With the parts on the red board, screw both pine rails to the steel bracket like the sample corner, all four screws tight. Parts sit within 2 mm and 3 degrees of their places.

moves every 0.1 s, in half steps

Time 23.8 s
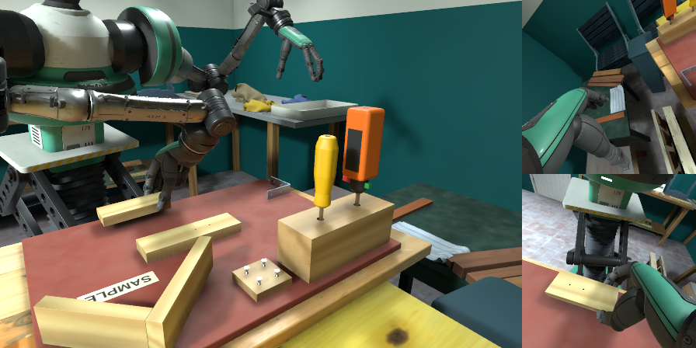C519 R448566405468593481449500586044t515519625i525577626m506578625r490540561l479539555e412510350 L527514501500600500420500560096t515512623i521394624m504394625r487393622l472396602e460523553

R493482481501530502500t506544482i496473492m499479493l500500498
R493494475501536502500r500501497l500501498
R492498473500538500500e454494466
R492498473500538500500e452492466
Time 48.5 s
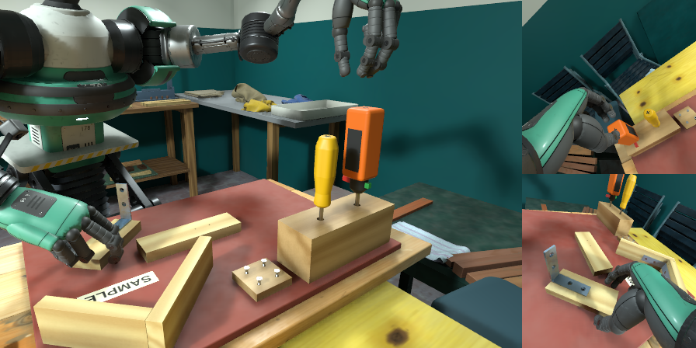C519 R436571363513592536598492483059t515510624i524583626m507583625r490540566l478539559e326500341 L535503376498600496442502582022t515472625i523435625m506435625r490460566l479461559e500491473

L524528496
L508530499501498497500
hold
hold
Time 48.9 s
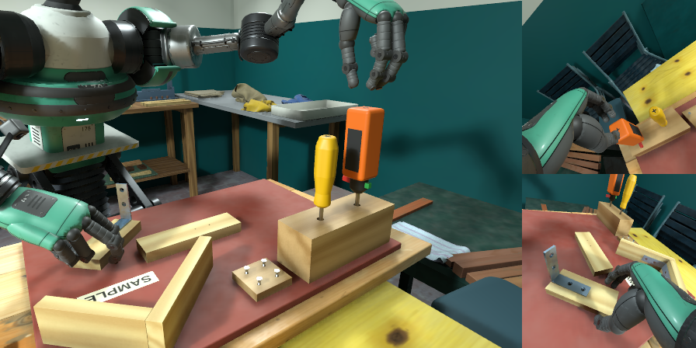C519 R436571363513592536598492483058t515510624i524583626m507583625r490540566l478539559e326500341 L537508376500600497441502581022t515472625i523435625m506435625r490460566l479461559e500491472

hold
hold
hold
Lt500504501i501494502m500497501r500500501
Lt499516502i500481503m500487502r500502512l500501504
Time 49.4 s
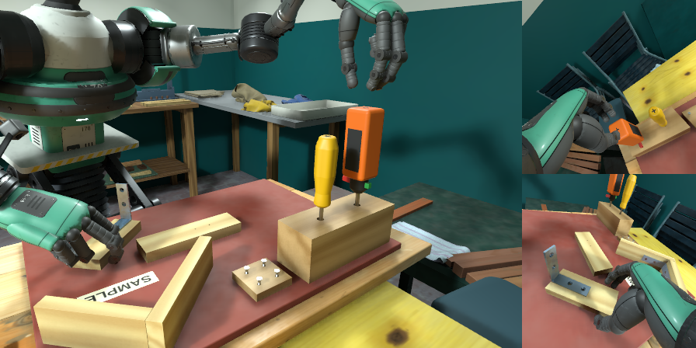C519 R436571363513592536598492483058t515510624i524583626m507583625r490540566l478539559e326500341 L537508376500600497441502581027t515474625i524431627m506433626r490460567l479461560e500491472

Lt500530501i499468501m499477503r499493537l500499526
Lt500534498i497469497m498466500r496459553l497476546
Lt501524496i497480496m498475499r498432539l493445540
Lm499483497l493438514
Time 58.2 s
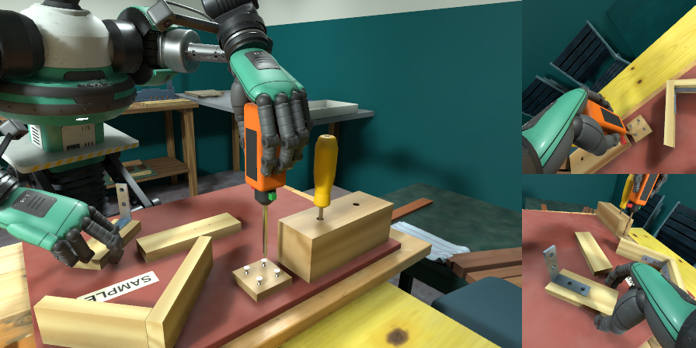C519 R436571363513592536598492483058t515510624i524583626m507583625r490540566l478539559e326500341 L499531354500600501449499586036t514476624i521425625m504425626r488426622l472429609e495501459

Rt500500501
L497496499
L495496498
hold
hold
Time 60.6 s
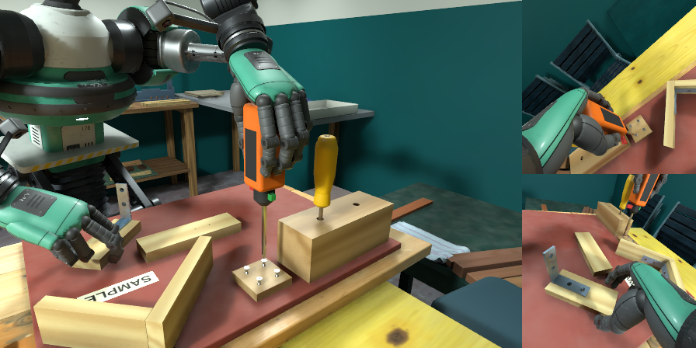C519 R436571363513592536598492483058t515510624i524583626m507583625r490540566l478539559e326500341 L499531354500600501449499586036t515476624i521425625m504426626r487426622l472429609e495501458

hold
L498496501500498500500
hold
hold
L501498502500498500500
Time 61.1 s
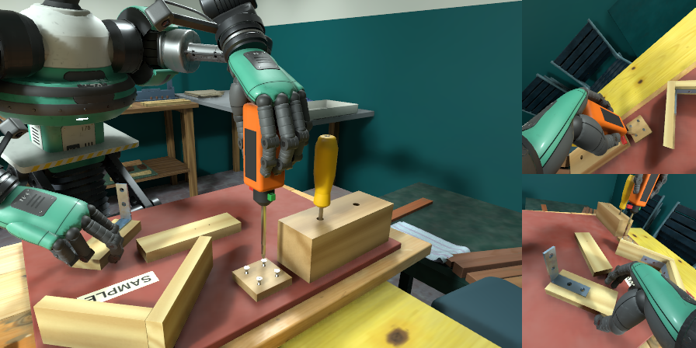C519 R436571363513592536598492483058t515510624i524583626m507583625r490540566l478539559e326500341 L499531354499600501448499585036t515476624i521425625m504426626r487426622l472429609e494501458

hold
hold
hold
L500500500500498500500e501494502
hold
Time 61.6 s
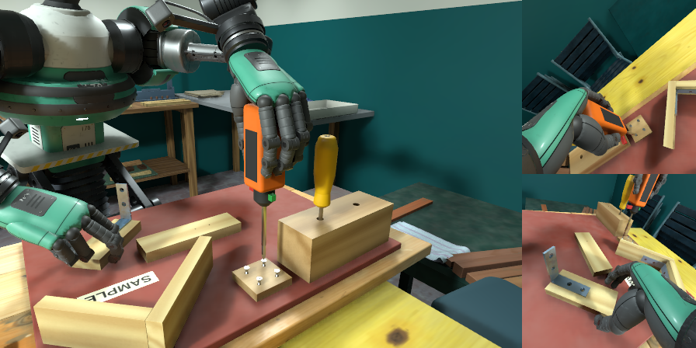C519 R436571363513592536598492483058t515510624i524583626m507583625r490540566l478539559e326500341 L499532354499600501447499585036t515476624i521425625m504426626r487426622l472429609e494501458

L500500500
L499500503
hold
hold
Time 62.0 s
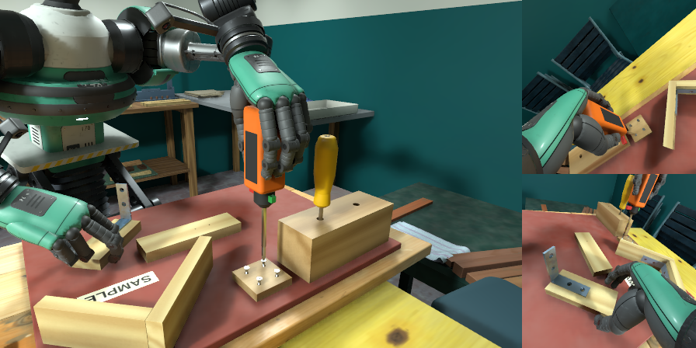C519 R436571363513592536598492483058t515510624i524583626m507583625r490540566l478539559e326500341 L499532354499600501446499584035t515476624i521425625m504426626r487426622l472429609e495501458

hold
hold
hold
L500500500
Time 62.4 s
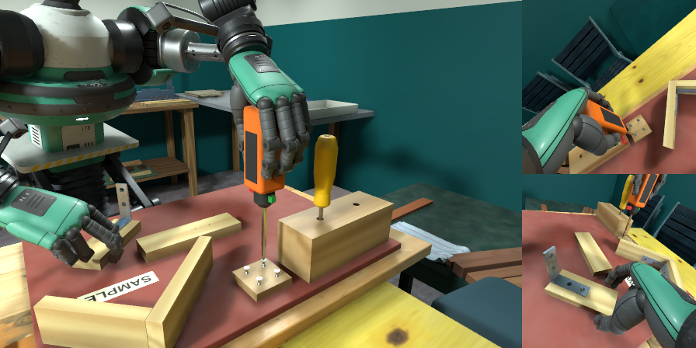C519 R436571363513592536598492483058t515510624i524583626m507583625r490540566l478539559e326500341 L499532354499600501446499584035t515476624i521425625m504426626r487426622l472429609e495501458

hold
hold
L500494500
L500490500
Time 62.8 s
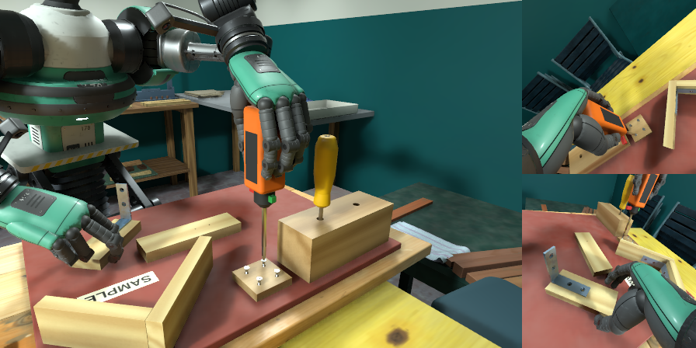C519 R436571363513592536598492483058t515510624i524583626m507583625r490540566l478539559e326500341 L499532354499600501446499584035t515476624i521425625m504426626r487426622l472429609e495501458

Lt503458481
L498492501
L498494501500510500500
L499496503500520500500
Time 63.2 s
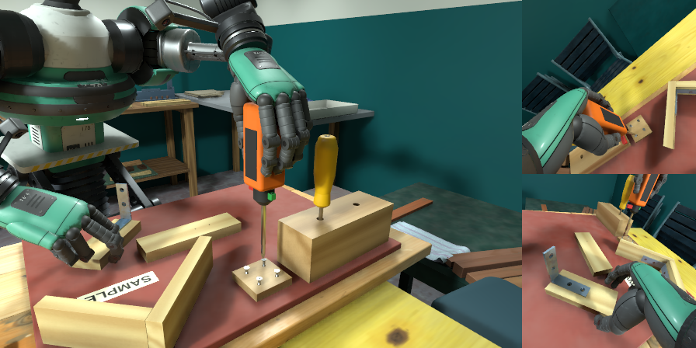C519 R436571363513592536598492483058t515510624i524583626m507583625r490540566l478539559e326500341 L499531354499600501449499586035t516476624i521425625m504426626r487426622l472429609e495500458

L499498504500526500500
L499498504500528500500
L499496503498530501500
L499496503498530501500
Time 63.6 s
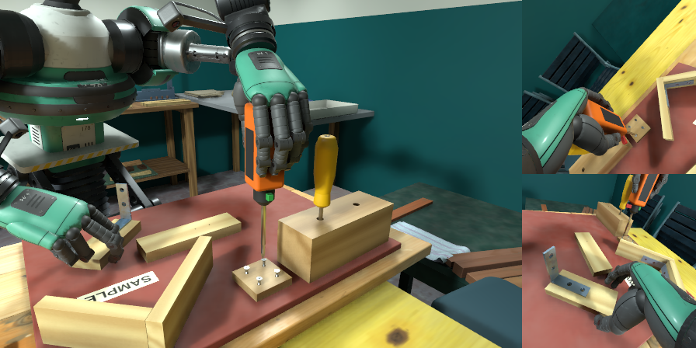C519 R436571363513592536598492483058t515510624i524583626m507583625r490540566l478539559e326500341 L499531355499600501467499594035t516476624i521425625m504426626r487426622l472429609e495502460

L499496503500530500500
L499496503500530500500
L499498503499530498500
L499498503499530498500
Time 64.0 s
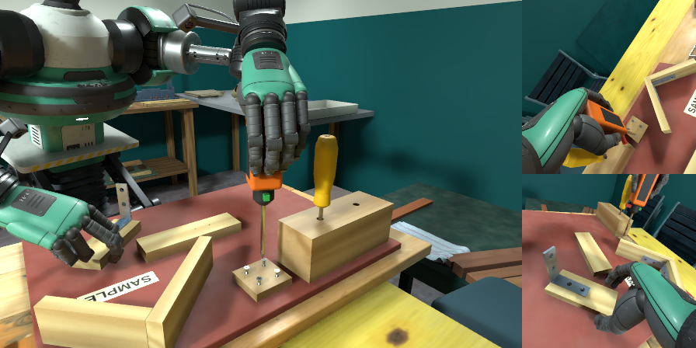C519 R436571363513592536598492483058t515510624i524583626m507583625r490540566l478539559e326500341 L499531355500600501489499599035t516476624i521425625m504426626r487426622l472429609e496503461

L499496504500530500500
L498496505500530500500e499498498
L499498503500528500500
L499496503498528501500
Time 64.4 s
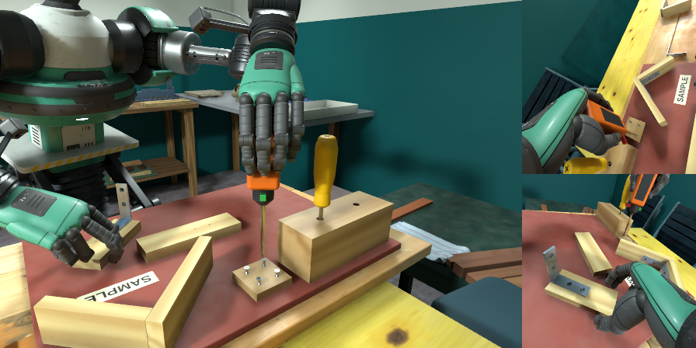C519 R436571363513592536598492483058t515510624i524583626m507583625r490540566l478539559e326500341 L499531356500600501511499599035t516476624i521425625m504426626r487426622l472429609e495504460

L499496503498524501500
L499496503500518500500
L499498503500510500500
L500496500500504500500
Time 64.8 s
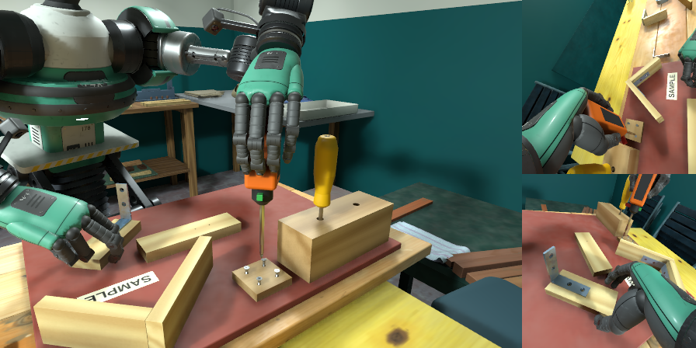C519 R436571363513592536598492483058t515510624i524583626m507583625r490540566l478539559e326500341 L499531356500600500524500597035t516476624i521425625m504426626r487426622l472429609e494504459

L500496500
hold
hold
L501498504
L505498507
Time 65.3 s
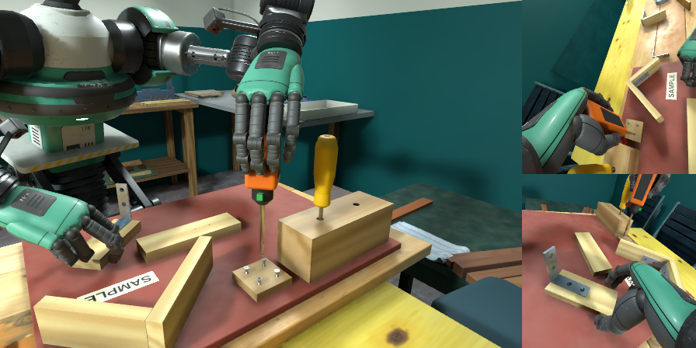C519 R436571363513592536598492483058t515510624i524583626m507583625r490540566l478539559e326500341 L499531356500600500525500597035t516476624i521425625m504426626r487426622l472429609e494504459

L504498505
hold
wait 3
L500498500
L500500500
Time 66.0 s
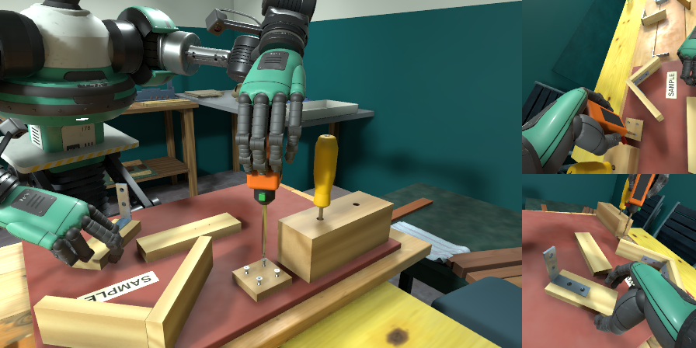C519 R436571363513592536598492483058t515510624i524583626m507583625r490540566l478539559e326500341 L499531357500600500525500597035t516476624i521425625m504426626r487426622l472429609e495504459

hold
L500500500
L500500500
L498500501
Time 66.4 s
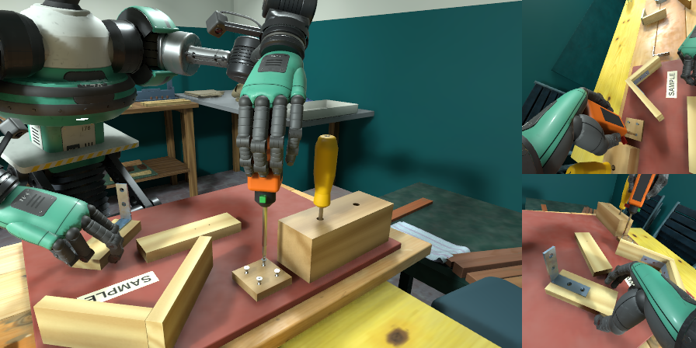C519 R436571363513592536598492483058t515510624i524583626m507583625r490540566l478539559e326500341 L500532356500600500525500597035t516476624i521425625m504426626r487426622l472429609e495505459

hold
hold
hold
hold
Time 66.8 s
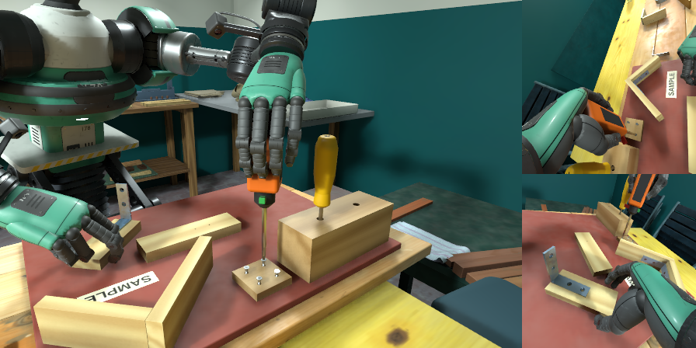C519 R436571363513592536598492483058t515510624i524583626m507583625r490540566l478539559e326500341 L499532356500600500525500597035t516476624i521425625m504426626r487426622l472429609e495505459

hold
hold
hold
L501496502
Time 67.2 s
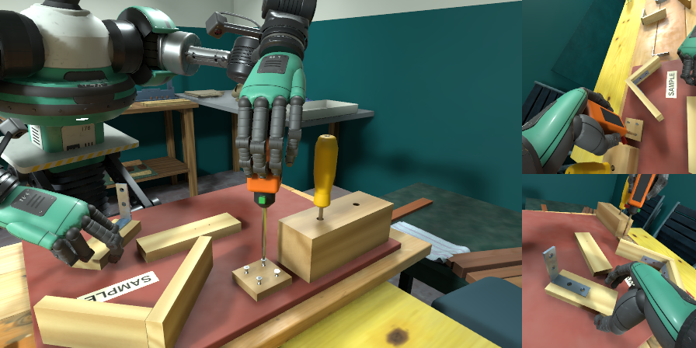C519 R436571363513592536598492483058t515510624i524583626m507583625r490540566l478539559e326500341 L499532356500600500525500597035t516476624i521425625m504426626r487426622l472429609e495505459

hold
hold
L498496501
L498494501
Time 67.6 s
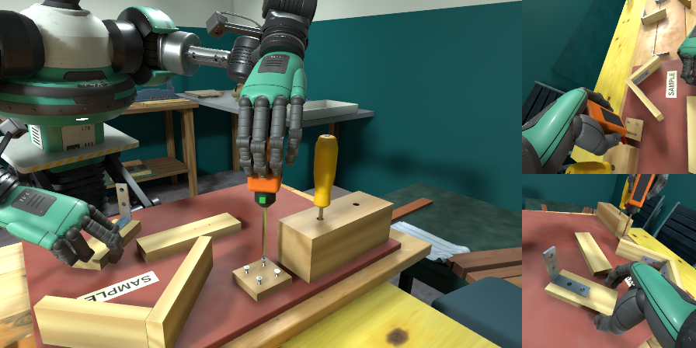C519 R436571363513592536598492483058t515510624i524583626m507583625r490540566l478539559e326500341 L499532357500600500525500597035t516476624i521425625m504426626r487426622l472429609e495505459

L498482501
L496466501
L486454507500496500500
L469454513502492499500
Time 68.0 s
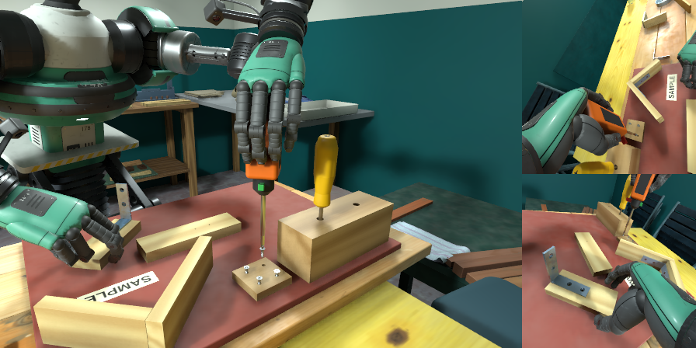C519 R436571363513592536598492483058t515510624i524583626m507583625r490540566l478539559e326500341 L498527357500600500524500597035t516476624i521425625m504426626r487426622l472429609e495503459

L441466525500484500500e515486531
L416482538500478500500
L404492545500474500500
L401494544502474499500
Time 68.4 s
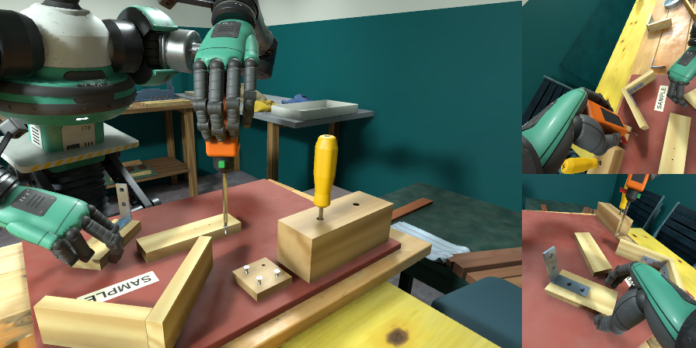C519 R436571363513592536598492483058t515510624i524583626m507583625r490540566l478539559e326500341 L483522364500600500509500600035t516476624i521425625m504426626r487426622l472429609e498501466

L401492538502472499500
L400490534500470500500
L398490530501468502500e497478484
L399490526501466502500
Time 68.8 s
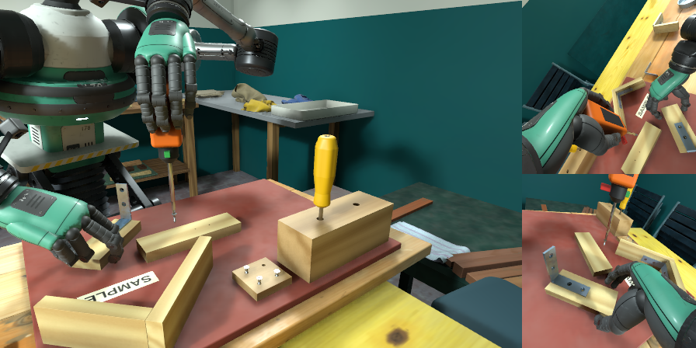C519 R436571363513592536598492483058t515510624i524583626m507583625r490540566l478539559e326500341 L462521371500600500487500599035t516476624i521425625m504426626r487426622l472429609e498499467

L404490515502464499500
L409492507500464500500
L416500502500464500500
L426510501500468500500
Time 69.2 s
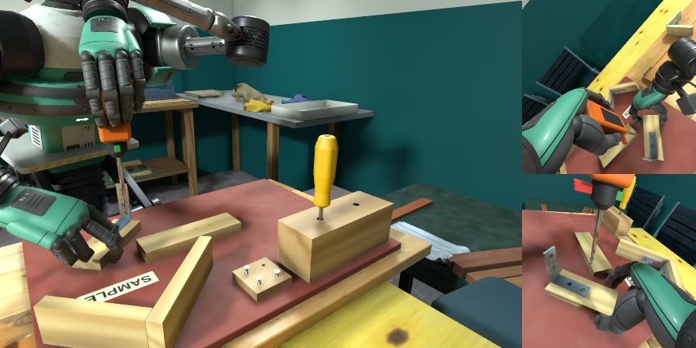C519 R436571363513592536598492483058t515510624i524583626m507583625r490540566l478539559e326500341 L442520373500600500462500592035t516476624i521425625m504426626r487426622l472429609e492494454

L454526502503480501500
L482536502503492501500
L498526501
hold
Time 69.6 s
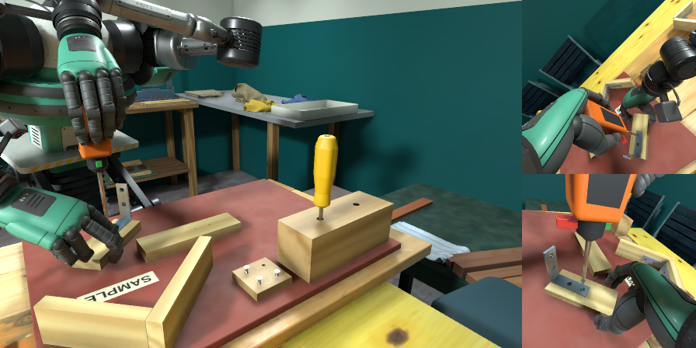C519 R436571363513592536598492483058t515510624i524583626m507583625r490540566l478539559e326500341 L436527374500600501453499588035t516476624i521425625m504426626r487426622l472429609e489495449

L500498500
Lt501458481r502508498
hold
L501498502
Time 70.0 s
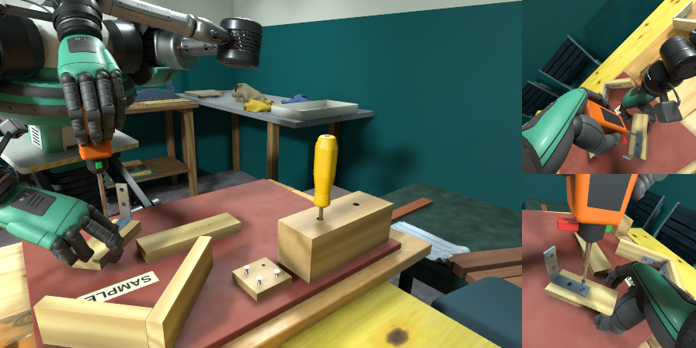C519 R436571363513592536598492483058t515510624i524583626m507583625r490540566l478539559e326500341 L436527373500600501454499589035t516476624i521425625m504426626r488426622l472429609e489495449

L500500500
L497504499
L495504498
L497504499
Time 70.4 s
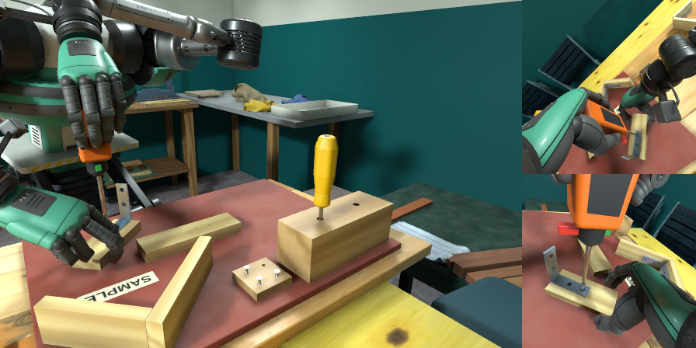C519 R436571363513592536598492483058t515510624i524583626m507583625r490540566l478539559e326500341 L435528373500600502454498589035t516476624i522425625m504426626r489426622l472429609e489496449

L500504500
hold
L501502502
L501502502
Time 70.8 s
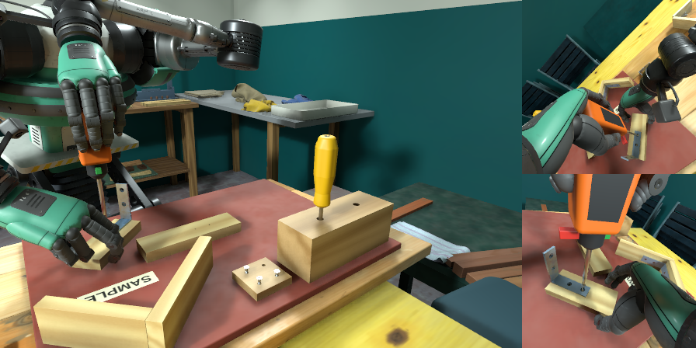C519 R436571363513592536598492483058t515510624i524583626m507583625r490540566l478539559e326500341 L436529373500600501454499589035t516476624i522425625m504426626r489426622l472429609e489496449

L501502502e501494504
L500502500
hold
L500500500500498500500t502458481i499520495r500507499
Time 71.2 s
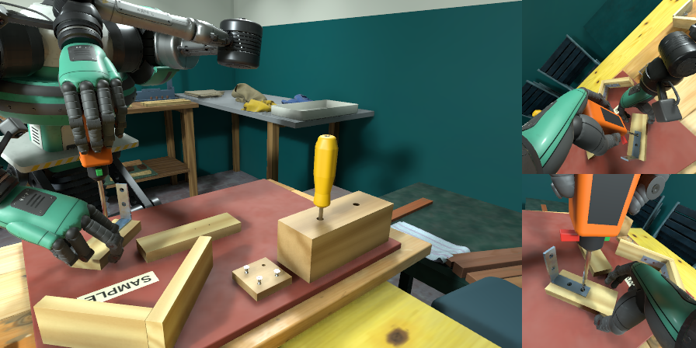C519 R436571363514592536598492483058t515510624i524583626m507583625r490540566l478539559e326500341 L436529373500600501454499589035t515476624i521425625m504426626r489426622l472429609e489496449

hold
hold
hold
L499498503
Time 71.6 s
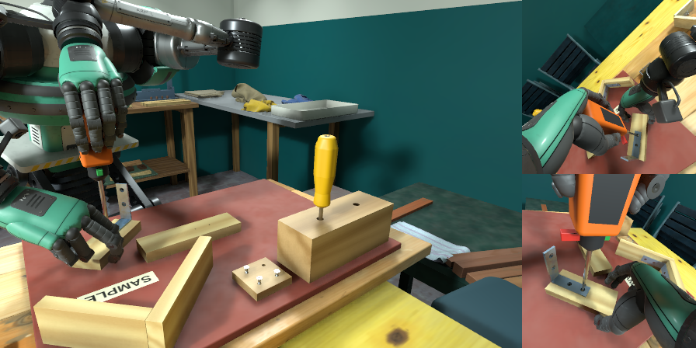C519 R436571363513592536598492483058t515510624i524583626m507583625r490540566l478539559e326500341 L436529373500600501453499588035t516476624i521425625m504426626r488426622l472429609e489496449

L499494503
L500494500
L502496499
hold
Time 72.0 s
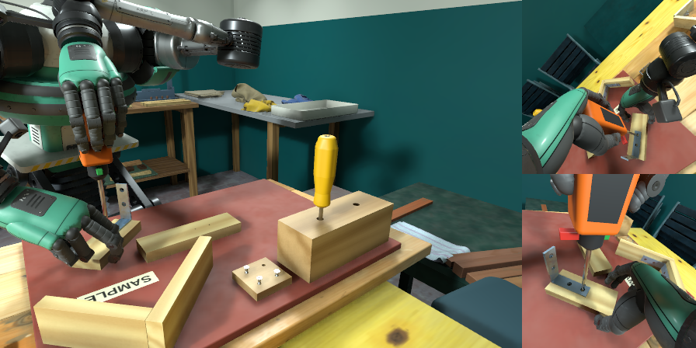C519 R436571363513592536598492483058t515510624i524583626m507583625r490540566l478539559e326500341 L436529373500600501453499588035t516476624i521425625m504426626r488426622l472429609e489496449

L503496501
hold
hold
L500498500
